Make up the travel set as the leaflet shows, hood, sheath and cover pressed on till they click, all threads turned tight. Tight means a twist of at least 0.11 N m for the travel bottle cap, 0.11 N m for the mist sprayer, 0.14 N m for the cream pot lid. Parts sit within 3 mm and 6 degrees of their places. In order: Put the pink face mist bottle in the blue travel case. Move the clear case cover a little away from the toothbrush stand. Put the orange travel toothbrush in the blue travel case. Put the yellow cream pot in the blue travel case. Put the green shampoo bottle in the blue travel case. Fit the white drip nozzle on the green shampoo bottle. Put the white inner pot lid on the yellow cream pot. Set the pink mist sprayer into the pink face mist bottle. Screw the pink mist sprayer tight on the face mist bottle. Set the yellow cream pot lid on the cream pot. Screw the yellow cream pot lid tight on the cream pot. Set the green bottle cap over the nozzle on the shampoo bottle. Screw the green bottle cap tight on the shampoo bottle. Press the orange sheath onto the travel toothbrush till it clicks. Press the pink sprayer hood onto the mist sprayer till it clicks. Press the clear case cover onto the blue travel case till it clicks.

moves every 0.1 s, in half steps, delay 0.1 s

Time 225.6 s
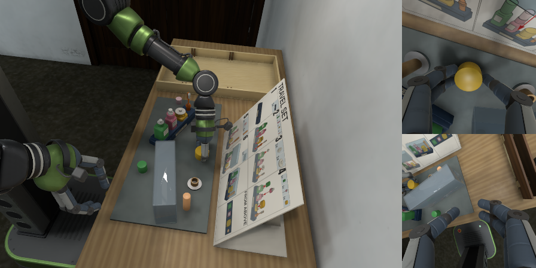C545 R450626326542591506467521408031t500475645i512523646m488524647e355589361 L509669395500600504507504400040t500529645i512473647m488471647e438568438

Lt500487497
Li500510498
hold
L497496500
R499490502e501490498 L497488500e503490500
R499474502e501474498 L497472500e503472500
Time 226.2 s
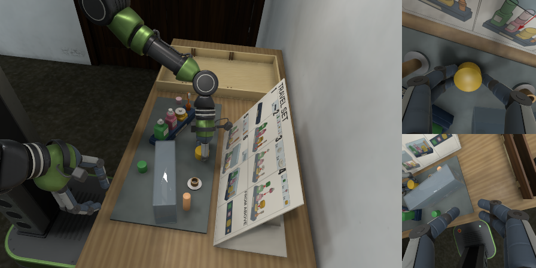C545 R450626326542591506467521408031t500475645i512523646m488524647e355589361 L509669395500600504507504400038t500528645i512473647m488472646e438568438

R499454502e501458498 L497452500e499458502
R497438500e503448497 L496436502e495454503
R497432500e503444497 L496430502e492452504
R497434500e503444497 L497432503e496448502
R499440502e501444498 L499440502e503442500
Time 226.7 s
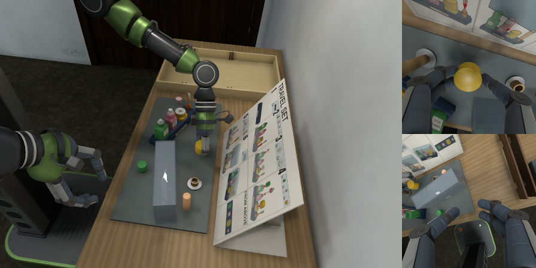C545 R450617326542591506467521408031t500475645i512523646m488524647e355582361 L509660395500600504507504400038t500528645i512473647m488472646e437562438

R499450502e501444498 L497450503e510436498
R499466502e500452500 L499466502e518438494
hold
hold
hold
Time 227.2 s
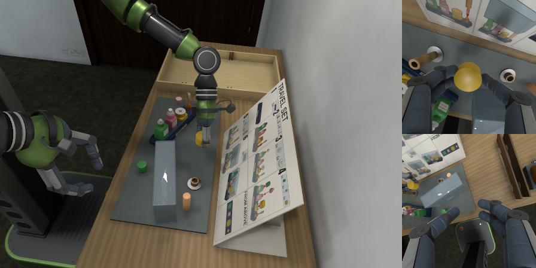C545 R451608326542591506467521408031t500475645i512523646m488524647e355571361 L509651395500600504507504400038t500528645i512473647m488472646e438551438

hold
hold
L495494503500502500500
L488482518498516499500
L478468536497534495500
L462460565496562489500
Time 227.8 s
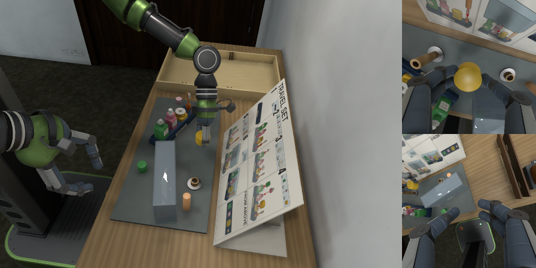C545 R451608326542591506467521408031t500475645i512523646m488524647e355571361 L509650395500600504505504400038t500528645i512473647m488472646e437552438

L449458590497586485500
L440464608501604483500
L434470614504614483500
L433482616510616485500
L434492614512616489500
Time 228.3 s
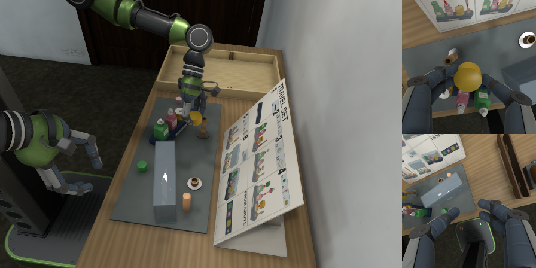C545 R450608326542591506467521408031t500475645i512523646m488524647e355571361 L500643412512599500451505413038t500528645i512473647m488472646e422563449

L440514608515610494500
L446532598516600503500
L461542569513572516500
L478538539510542526500
L493524515507518524500
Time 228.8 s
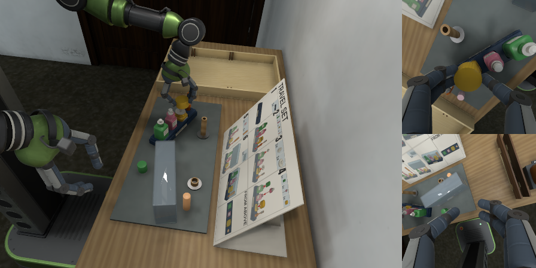C545 R450608326542591506467521408031t500475645i512523646m488524647e355571361 L489646433514599498406513468038t500528645i512473647m488472646e415566454

L498512506
hold
hold
hold
hold
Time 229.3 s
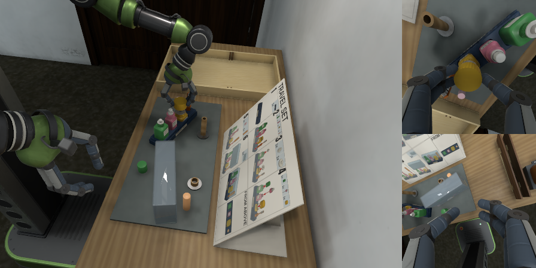C545 R451608326542591506467521408031t500475645i512523646m488524647e355571361 L488649435504600500403504476038t500528645i512473647m488472646e423563453

L500502500
L500506500501500498500
L500510500
L500512500
L500512500
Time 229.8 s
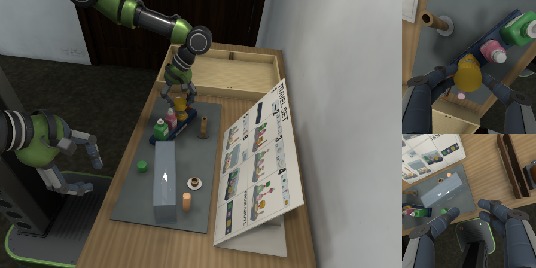C545 R451608326542591506467521408031t500475645i512523646m488524647e355571361 L488650435504600501403504476038t500528645i512473647m488472646e423563453

L497510500
L497510500
L497510500
L499512502
L497514500
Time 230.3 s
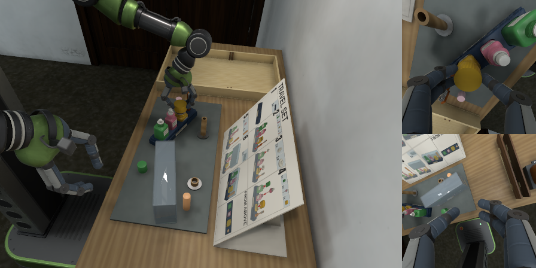C545 R450608326542591506467521408031t500475645i512523646m488524647e355571361 L488653435504600501403504476038t500528645i512473647m488472646e424562452

L497514500
L497514500
L497514500
L497512500
hold
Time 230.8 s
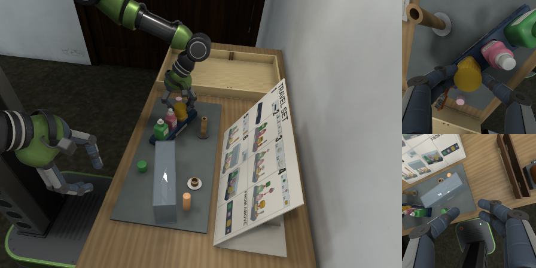C545 R450608326542591506467521408031t500475645i512523646m488524647e355571361 L488656435504600501403504476038t500528645i512473647m488472646e426561452

hold
hold
hold
L499500502500516500500
L502500501500536500500
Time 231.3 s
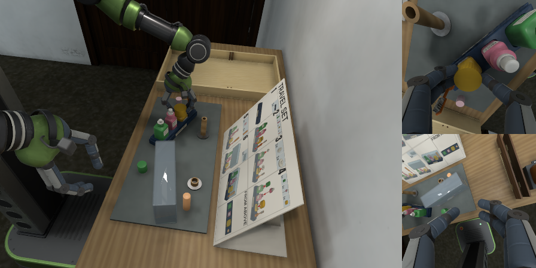C545 R451608326542591506467521408031t500475645i512523646m488524647e355571361 L488657435504600501403505476038t500528645i512473647m488472646e427561452

L502502501500570500500
L500502503500600500500
L500500503500620500500
L500500503500630500500
L500500503500632500500
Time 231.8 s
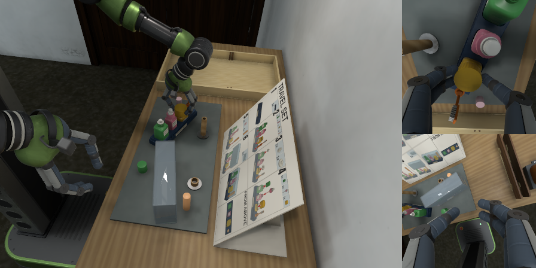C545 R450608326542591506467521408031t500475645i512523646m488524647e355571361 L488657435504600498405505532038t500528645i512474647m488472646e429559449

L500502503500634500500
L500500503501634498500
L502500501501628498500
L502500501501594498500
L502500501501554498500
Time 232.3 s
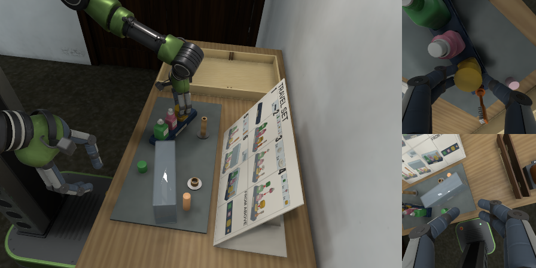C545 R450608326542591506467521408031t500475645i512523646m488524647e355571361 L488657435500600495467505594038t500528645i512474647m488472646e421563447

hold
Lt500489498i500510497
hold
hold
L499498502500500500500
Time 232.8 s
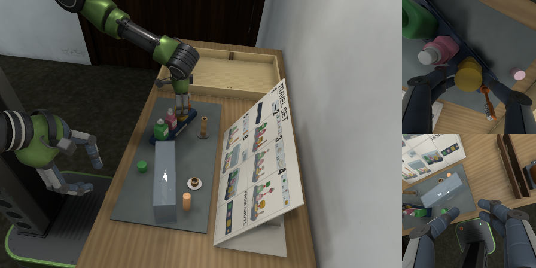C545 R450608326542591506467521408031t500475645i512523646m488524647e355571361 L488657435500600496482504598038t500528645i512474646m488472646e418565447

hold
hold
hold
L500500500498498499500t500492498i500505498m500506499
Lt500499500i500501500m500501500
L500498500498498499500t500501500i500499500m500499500
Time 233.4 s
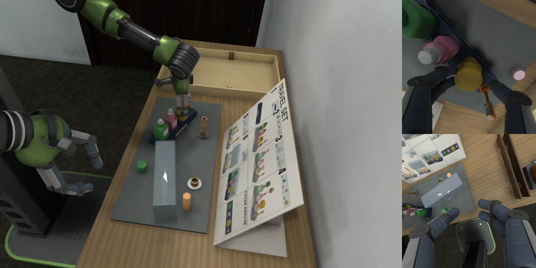C545 R450608326542591506467521408031t500475645i512523646m488524647e355571361 L488657435500600496482504598038t500529645i512474646m488472646e418565447

L500496500498494499500t500503500i500498500m500497500
L498498499500478500500t500503500i500497500m500496500
L497498500500456500500i500497500m500497500
L497498500500422500500m500499500
L497498500500392500500i500498500
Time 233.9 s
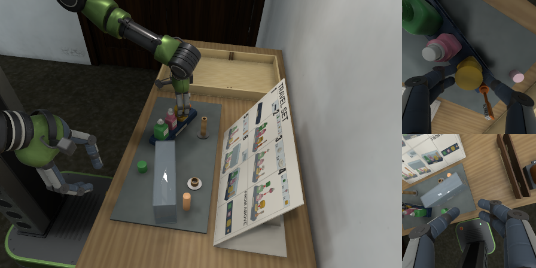C545 R450608326542591506467521408031t500475645i512523646m488524647e355571361 L488657435501600495472505596046t500532645i512471646m488468646e419564447

L496498499500372500500i500498500
L496498499502362501500t500501500
L496498499500360503500
L497496500500358503500m500499500
L497496500499358502500
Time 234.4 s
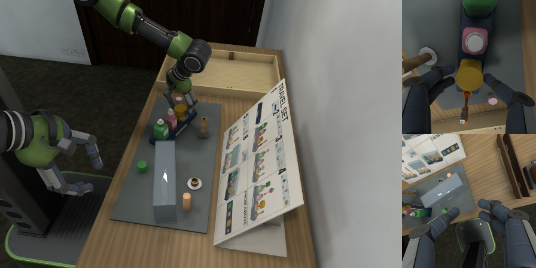C545 R451608326542591506467521408031t500475645i512523646m488524647e355571361 L488657435505600498410505543048t500533645i512469646m488468646e428560448

L496496499499366502500
L496498499499402502500
hold
hold
hold
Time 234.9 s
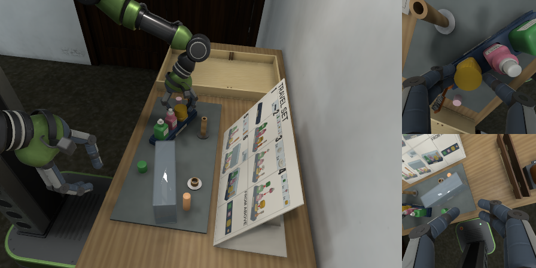C545 R450608326542591506467521408031t500475645i512523646m488524647e355571361 L488657434504600501406504465048t500533645i512468646m488468646e426561453

L499498502500498500500
hold
hold
hold
Lt500495500i500504500m500504500
L497500500500502500500
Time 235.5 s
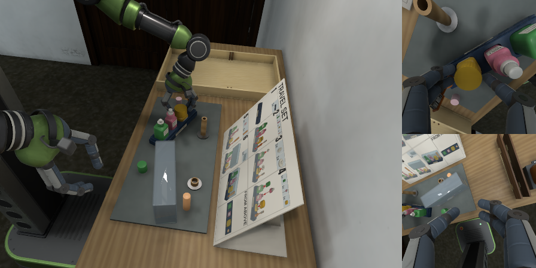C545 R450608326542591506467521408031t500475645i512523646m488524647e355571361 L488657434504600501408504462048t500533645i512469646m488468646e426561453

Lt500495500i500504500m500504500
L497498500500506500500t500495500i500504500m500504500
L499498502500522500500t500499500i500500501m500500501
L499498502500544500500t500495499i500503500m500503500
L499500502498578499500t500490497i500508498m500508498
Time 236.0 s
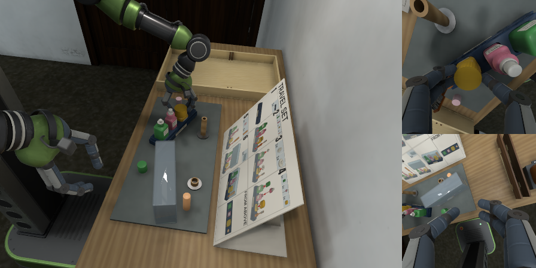C545 R450608326542591506467521408031t500475645i512523646m488524647e355571361 L488657435504600501405504468041t500529646i512471647m488470647e426561453

L497500503498608499500t500487496i500511497m500511497
L497500503500630500500
L499498502501638498500t500487497i500510498m500510498
L499498502501642498500
L500498503501642498500
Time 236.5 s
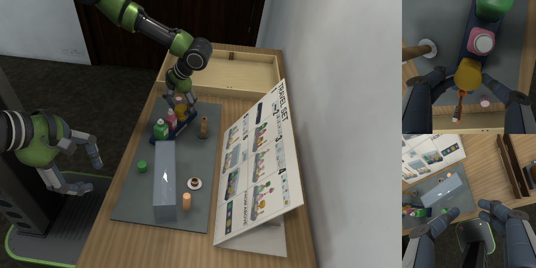C545 R450608326542591506467521408031t500475645i512523646m488524647e355571361 L488657435504600497410505544038t500527645i512473646m488472646e428560449

L500498503503644500500
L500498503503636500500
L499498502503600500500
hold
hold
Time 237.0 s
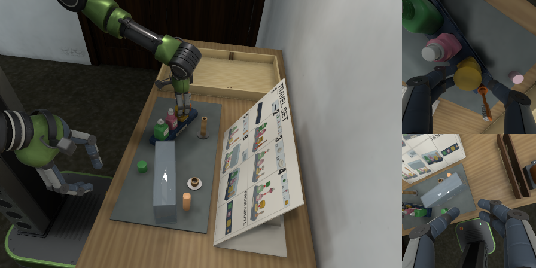C545 R450608326542591506467521408031t500475645i512523646m488524647e355571361 L489657435500600495477505597038t500527645i512473647m488472646e419564447

hold
hold
hold
Lt500493499i500506499m500506499
L499498502500498500500t500499500i500501500m500501500
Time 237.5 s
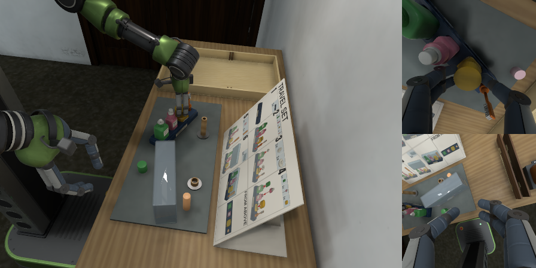C545 R451608326542591506467521408031t500475645i512523646m488524647e355571361 L489657435500600495482505598038t500527645i512473647m488472646e417565447

L499500502t500501500i500499500m500499500
L499500502500494500500t500502500i500497500m500497500
L497500500500478500500t500503500i500496500m500496500
L497498500500456500500t500503500
L496498499500422500500t500503500m500499500
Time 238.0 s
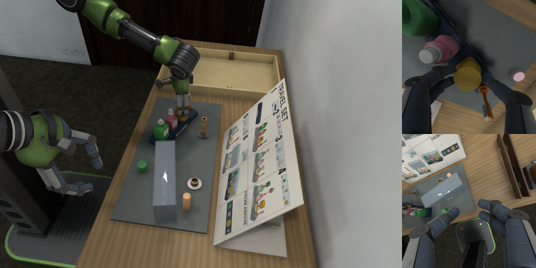C545 R450608326542591506467521408031t500475645i512523646m488524647e355571361 L488657435501600496475504597045t500530646i512469647m488468647e418564447

L496498499500392500500
L496498499500370500500t500502500
L497498500499362502500
L497498500499360502500
L497498500499358502500
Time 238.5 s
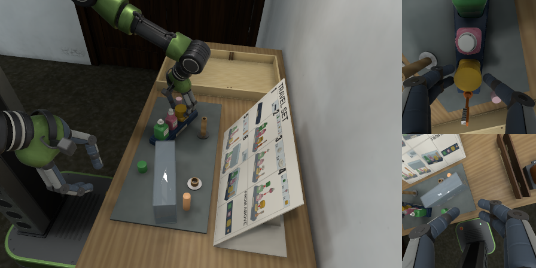C545 R451608326542591506467521408031t500475645i512523646m488524647e355571361 L488657435505600497414505551048t500533646i512468647m488468647e426560447

L497496500499358502500
L496496499500366503500
L496496499500402503500
hold
hold
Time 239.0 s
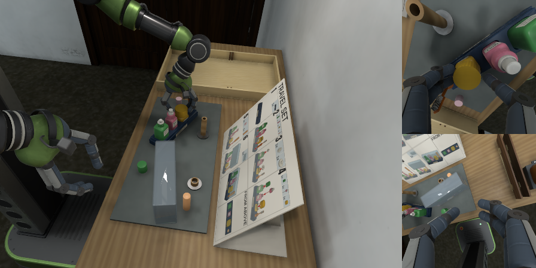C545 R450608326542591506467521408031t500475645i512523646m488524647e355571361 L488657434504600501406505467049t500533646i512468647m488468647e427561452

hold
hold
hold
L499500502t500495500i500505500m500505500
hold
L499500502498502499500t500495500i500505500m500505500
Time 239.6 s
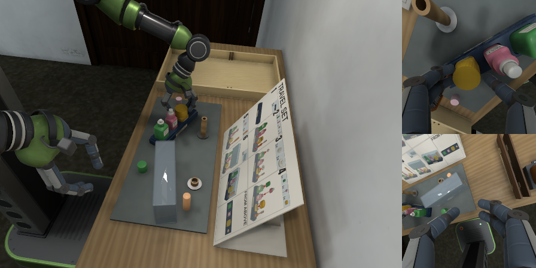C545 R451608326542591506467521408031t500475645i512523646m488524647e355571361 L488657434504600501407504462047t500533646i512468647m488468647e426561453

L497500500500506500500t500495500i500499500m500499500
L497500500500522500500t500497499i500503499m500502499
L497500500500544500500t500493498i500507498m500507498
L499500502500578500500t500489496i500512497m500512497
L497498503500608500500t500488496i500512497
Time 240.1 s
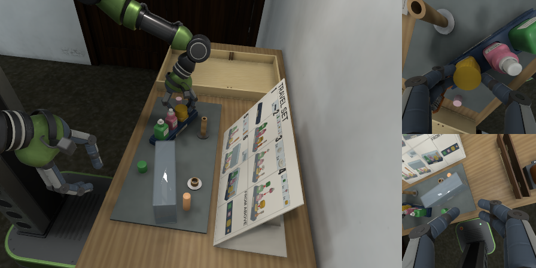C545 R450608326542591506467521408031t500475645i512523646m488524647e355571361 L488657435504600501404504472040t500528645i512471647m488471646e427561452

L497498503500630500500m500511498
L497498503500638500500t500489497
L499498502500642500500i500511498
L499498502500642500500
L499498502501642498500
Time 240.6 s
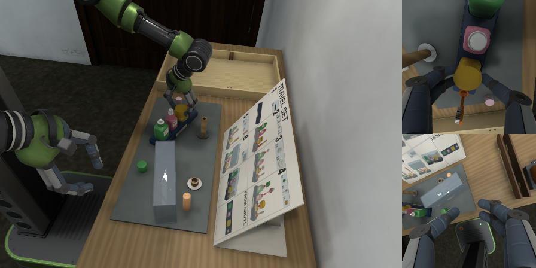C545 R451608326542591506467521408031t500475645i512523646m488524647e355571361 L488657435504600496415505553038t500527645i512472646m488472646e427560448

L499498502501634498500
L499498502503598500500
L499498502503556500500
hold
hold
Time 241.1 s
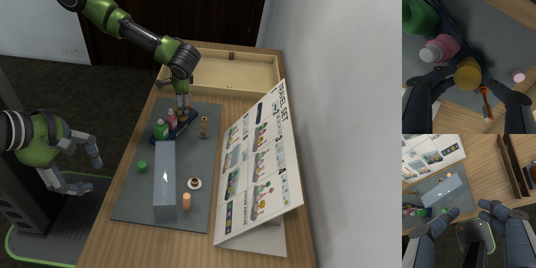C545 R450608326542591506467521408031t500475645i512523646m488524647e355571361 L489657435500600495479505598038t500527645i512472647m488472646e418564447

hold
hold
Lt500494499i500505499m500505499
L497498500500498500500t500501500i500501500m500501500
Lt500501500i500499500m500499500
L497500500500494500500t500502500i500497500m500497500
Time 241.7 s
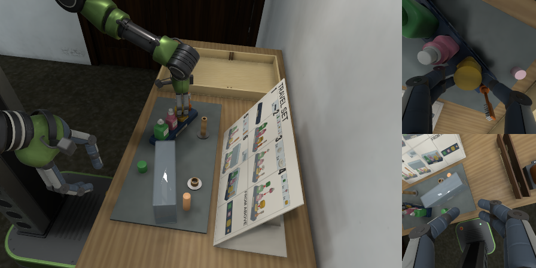C545 R450608326542591506467521408031t500475645i512523646m488524647e355571361 L489657435501600496482504598040t500528645i512472647m488472646e418565447

L496500502500478500500t500502500i500497500m500497500
L497498500498456499500
L497498500498422499500
L498498499499392502500t500501500i500499500
L497498500499370502500t500502500
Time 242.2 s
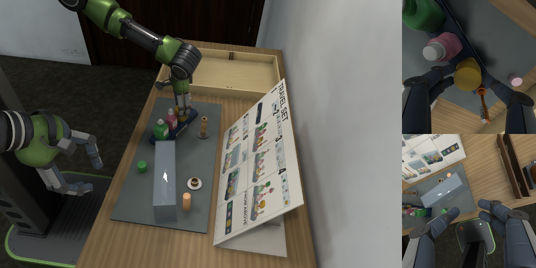C545 R450608326542591506467521408031t500475645i512523646m488524647e355571361 L488657435502600495462505592045t500531645i512469647m488469647e420563447

L497498500499362502500m500499500
L496498499500360503500
L494498501500360503500
L497496500500358503500
L496496499499366502500
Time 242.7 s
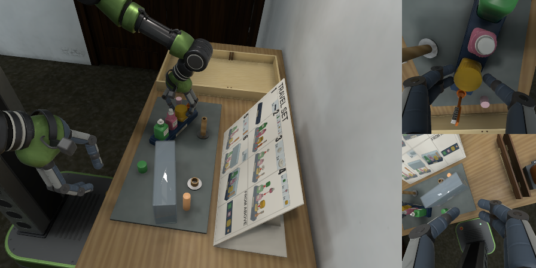C545 R451608326542591506467521408031t500475645i512523646m488524647e355571361 L489658435505600498403505524048t500533645i512468647m488468647e429559449

L497496500499402502500t500501501
L497496500499444502500
hold
hold
hold
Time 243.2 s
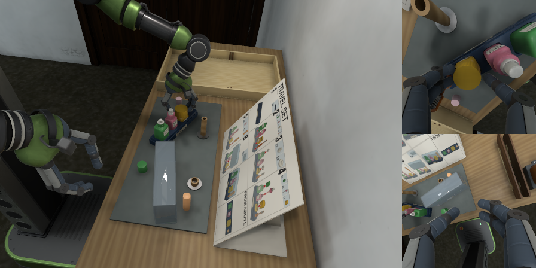C545 R450608326542591506467521408031t500475645i512523646m488524647e355571361 L488657434504600501407504463049t500534646i512468647m488468647e426561453

hold
L497500500t500494500i500505500m500505500
L497500500500502500500
Lt500494500i500505500m500505500
L497498500500506500500t500494500i500501500m500501500
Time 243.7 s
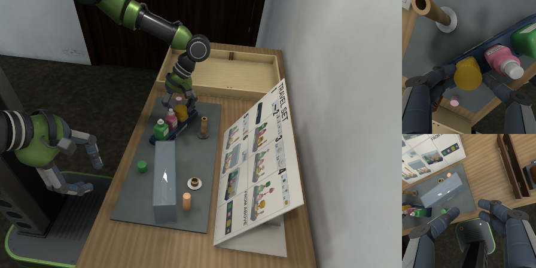C545 R450608326542591506467521408031t500475645i512523646m488524647e355571361 L488657434504600501407504462041t500529646i512471647m488471647e426561453

L497498500500522500500t500496498i500503499m500502499
L497498500500544500500t500492497i500507498m500507498
L499500502501578498500t500488496i500512497m500511497
L497500503501608498500t500488496i500512497
L497498503500630500500
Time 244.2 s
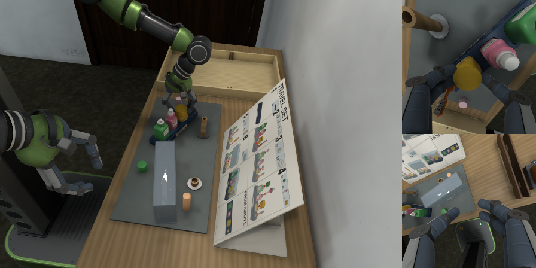C545 R451608326542591506467521408031t500475645i512523646m488524647e355571361 L488658435505600500401505489038t500527645i512472646m488472646e428560451

L497498503500638500500t500488497m500510498
L499498502500642500500
L499498502500642500500
L499498502502642501500
L497498503503636500500
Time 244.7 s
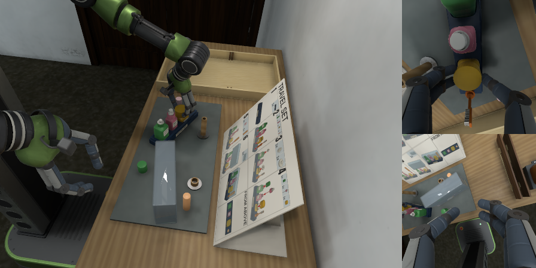C545 R451608326542591506467521408031t500475645i512523646m488524647e355571361 L489658435503600495434506575038t500527645i512472646m488472646e426561447

L497498503503600500500
hold
hold
hold
hold
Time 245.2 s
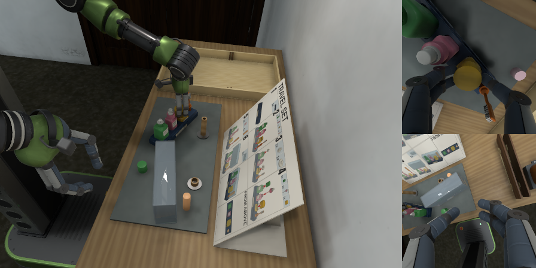C545 R450608326542591506467521408031t500475645i512523646m488524647e355571361 L489658435500600496482504598038t500527645i512472646m488472646e418564447

hold
L497498500t500493499i500506499m500506499
L497498500498498499500t500499500i500501500m500501500
Lt500501500i500499500m500499500
L497498500500494500500t500502500i500497500m500497500
L497498500500478500500t500503500i500497500m500497500
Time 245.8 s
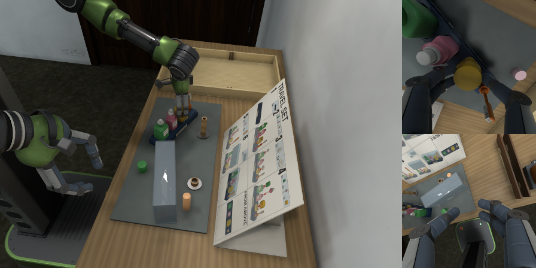C545 R450608326542591506467521408031t500475645i512523646m488524647e355571361 L489658435501600495481505598041t500528645i512471647m488471646e418565447

L497498500500456500500
L497500500500420500500
L498498499500392500500m500499500
L497498500499372502500t500501500
L497498500499362502500t500502500
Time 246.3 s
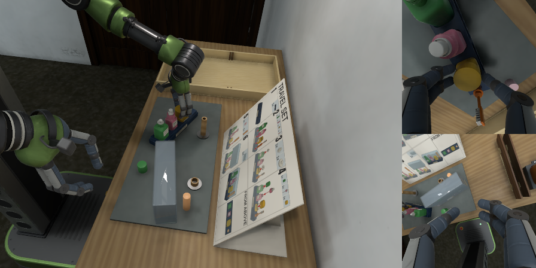C545 R450608326542591506467521408031t500475645i512523646m488524647e355571361 L488658435503600496447505585046t500531645i512468647m488468646e423562446

L496498499499360502500
L496498499500358503500
L497496500500358503500
L496496499500366503500
L496496499499402502500
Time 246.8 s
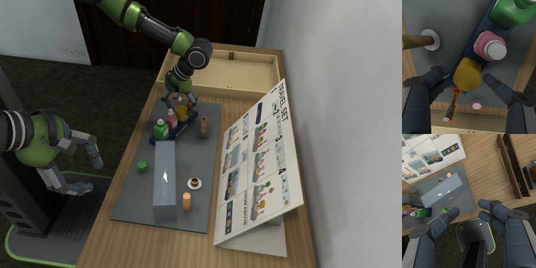C545 R451608326542591506467521408031t500475645i512523646m488524647e355571361 L488658434505600499400505504048t500533645i512468647m488468646e429559450

hold
L497498500
hold
L499500502500498500500
hold
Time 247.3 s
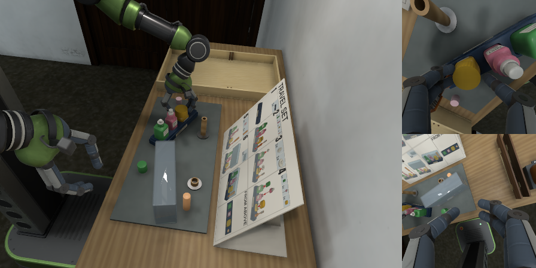C545 R450608326542591506467521408031t500475645i512523646m488524647e355571361 L488657434504600501407504462048t500533645i512468647m488468646e426561453

hold
hold
L499498502500502500500t500495500i500505500m500505500
L499496502
Li500505500
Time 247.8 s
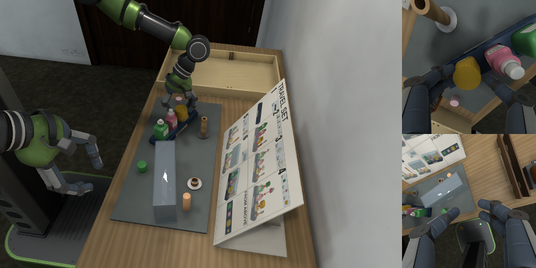C545 R450608326542591506467521408031t500475645i512523646m488524647e355571361 L488658434504600501407504462044t500531645i512470647m488470646e426561453

L497498500500506500500t500499500i500501500m500504500
L497498500500522500500t500497500i500502500m500502500
L497498500500544500500t500492498i500506499m500505499
L497498503500578500500t500487496i500510497m500508498
L497500503500608500500t500487496i500511497m500509497
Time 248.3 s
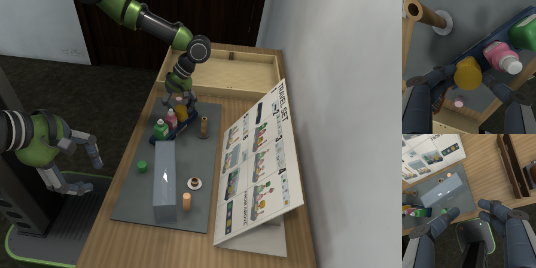C545 R450608326542591506467521408031t500475645i512523646m488524647e355571361 L488657435504600500403504476039t500528645i512472647m488472647e427561452

L497498503500630500500i500512497m500511498
L499498502500638500500
L499498502500642500500
L499498502500642500500
L497500503501642498500
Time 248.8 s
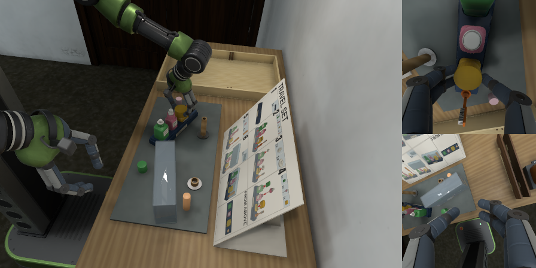C545 R451608326542591506467521408031t500475645i512523646m488524647e355571361 L489658435504600496421505561038t500527645i512472647m488473647e428560447

L497502503501636498500
L497500503503598500500
L496500502503556500500
hold
hold
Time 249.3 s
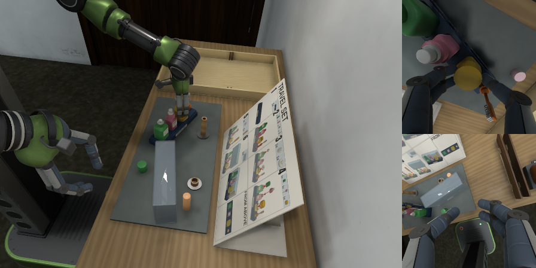C545 R450608326542591506467521408031t500475645i512523646m488524647e355571361 L489658435500600496481504598038t500527645i512472647m488473647e418564447

hold
hold
Lt500493499i500506499m500506499
L497498500500498500500t500499500i500501500m500501500
Lt500501500i500499500m500499500
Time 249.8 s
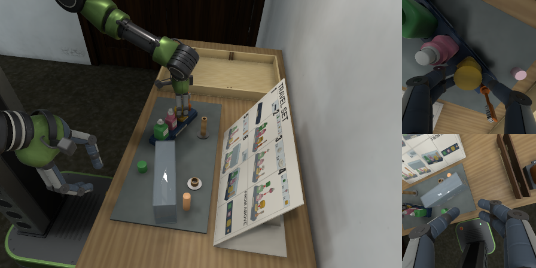C545 R451608326542591506467521408031t500475645i512523646m488524647e355571361 L489658435501600496482504598039t500528645i512472647m488472647e418565447

L497496500499494502500t500502500i500497500m500497500
L497496500498478499500t500503500i500497500m500496500
L499498502498454499500i500497500
L497498500500420500500
L498498499500392500500t500502500
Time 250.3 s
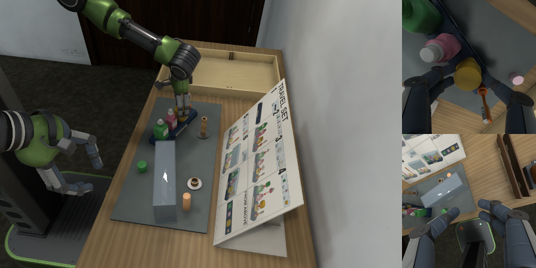C545 R450608326542591506467521408031t500475645i512523646m488524647e355571361 L488658435502600495467505594046t500531645i512468647m488468647e419564447

L498498499499372502500
L497498500499364502500
L497498500500360503500
L494496501500358503500
L496496499500358503500t500501501
